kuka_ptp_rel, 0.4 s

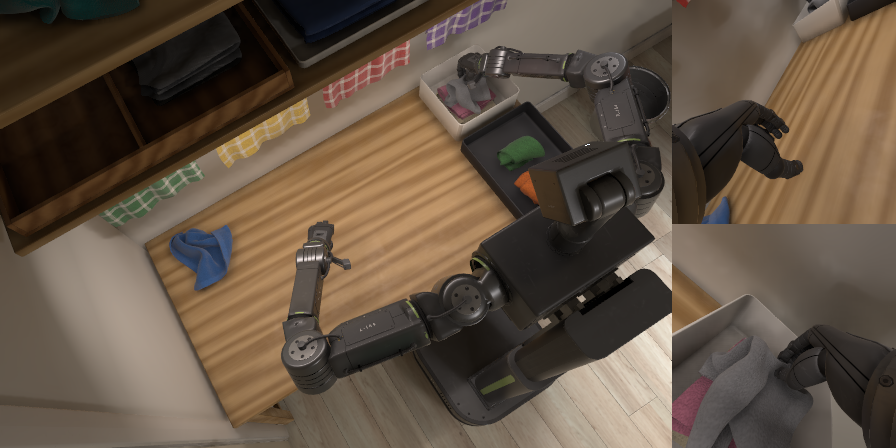R joints 80 41 -111 66 59 -29 52, 669 -293 903, 6 0 -100, 100 0 6, 0, tips 11 36 103, 18 48 106, 3 48 106, -11 41 102, -23 42 92. L joints 105 85 -138 114 -98 19 173, 431 331 931, 6 -4 -100, -82 57 -7, 42, tips 12 -12 104, 18 -67 105, 3 -67 105, -10 -67 102, -23 -69 92. Torso joints 803. Base. Camera -59 452 2288, 36 -11 -93, -52 -85 -10

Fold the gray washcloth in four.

R: PTP_REL {A1 7.12, A2 6.12, A3 -1.47, A4 11.61, A5 2.13, A6 -6.65, A7 0.39}
L: PTP_REL {A1 0.18, A2 0.11, A3 0.09, A4 0.11, A5 0.06, A6 0.28, A7 -0.02}
SET_torso({t1 -1.2})
